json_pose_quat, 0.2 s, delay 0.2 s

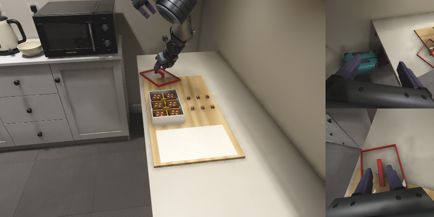R 381 -40 72, -9 61 -79, 99 10 -4, 38. L 524 385 221, 49 -54 -68, -74 -67 0, 94. Base. Camera -89 -1013 626, 36 71 -61, 89 -45 0
{"right": {"position": [0.381, -0.040, 0.072], "rotation": [0.254, -0.640, -0.696, -0.205], "gripper": 0.038}, "left": {"position": [0.524, 0.385, 0.221], "rotation": [0.161, 0.840, -0.370, 0.364], "gripper": 0.094}, "base": [0.000, 0.000, 0.000]}

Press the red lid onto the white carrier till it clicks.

{"right": {"position": [0.379, -0.030, 0.051], "rotation": [0.253, -0.640, -0.696, -0.205]}, "left": {"position": [0.524, 0.386, 0.221]}}
